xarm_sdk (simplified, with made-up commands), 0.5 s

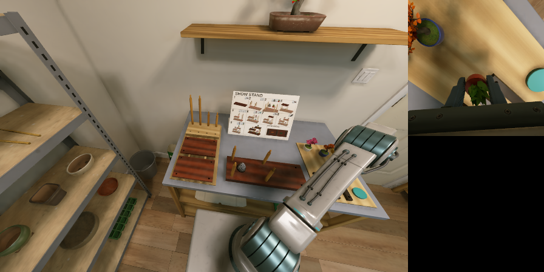R 505 -500 64, 2 -1 -100, -68 -73 -1, 37. Base. Camera 3 162 721, 68 10 -73, 15 -99 0
arm.set_servo_cartesian([504.6, -500.0, 63.8, -179.6, -1.0, -42.7])
arm.set_gripper_position(284)
base.move(0.0, 0.0, 0.0)

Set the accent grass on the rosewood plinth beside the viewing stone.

arm.set_servo_cartesian([471.9, -370.3, 102.5, -179.2, 3.0, -38.2])
arm.set_gripper_position(268)
